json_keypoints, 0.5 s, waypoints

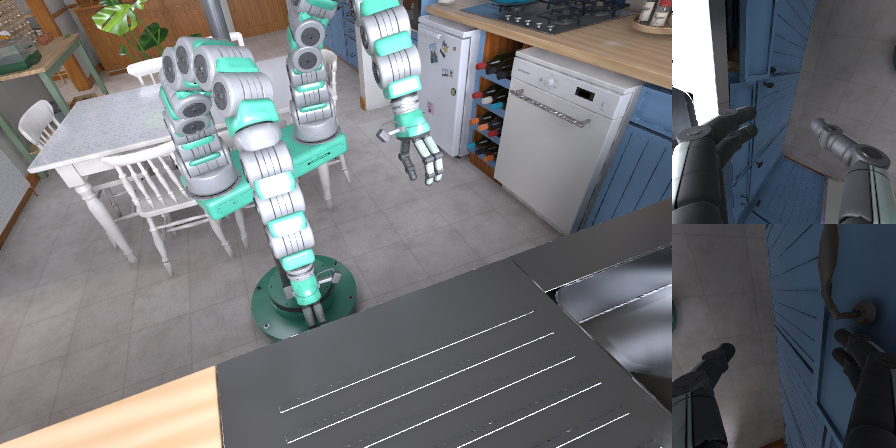R 676 -269 771, 28 -11 -95, 89 -33 30, 110, tips 0 -64 146, 12 63 146, -12 63 146. L 680 77 1012, 39 -8 -92, -90 20 -40, 60, tips 0 39 146, 12 -38 146, -12 -38 146. Camera 1141 -469 1495, -64 41 -65, 62 77 -13
{"right": {"points": [643.3, -256.6, 886.0, 618.3, -247.7, 752.1, 734.6, -291.2, 790.7], "thumb": [0.0, -64.4, 145.7], "index": [11.5, 62.7, 146.5], "middle": [-11.5, 62.8, 146.3]}, "left": {"points": [633.2, 87.4, 1122.2, 644.2, 85.3, 996.2, 715.6, 69.6, 1027.9], "thumb": [0.0, 39.1, 145.5], "index": [11.5, -37.8, 146.2], "middle": [-11.5, -37.6, 146.4]}}

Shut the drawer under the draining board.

{"right": {"points": [679.9, -272.0, 885.3, 654.9, -262.7, 750.1, 775.4, -307.8, 792.7], "thumb": [0.0, -63.9, 145.6], "index": [11.5, 68.2, 145.0], "middle": [-11.5, 68.6, 145.4]}, "left": {"points": [633.9, 87.8, 1121.7, 644.5, 85.7, 995.6, 716.4, 69.8, 1027.4], "thumb": [0.0, 39.4, 145.5], "index": [11.5, -38.1, 146.2], "middle": [-11.5, -37.9, 146.5]}}
